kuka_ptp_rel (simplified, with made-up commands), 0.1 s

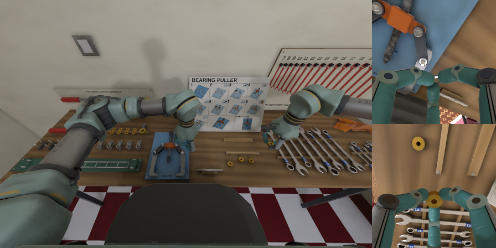R joints 115 66 -125 112 -112 89 -140, 440 -382 101, 0 0 -100, 92 -40 0, 19, tips 0 -17 146, 15 8 147, -16 10 146. L joints 82 14 -84 106 -137 117 21, 442 -1 86, 0 0 -100, 87 -50 0, 9, tips 0 15 133, 7 -4 132, -12 -8 133. Torso joints 330. Base. Head 0 46. Camera 121 0 566, 69 0 -73, 0 -100 0

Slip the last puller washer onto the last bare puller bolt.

R: GRIP(4.2)
L: GRIP(0.0)
SET_base({forward 0.0, left 24.8, turn_left 0.07})
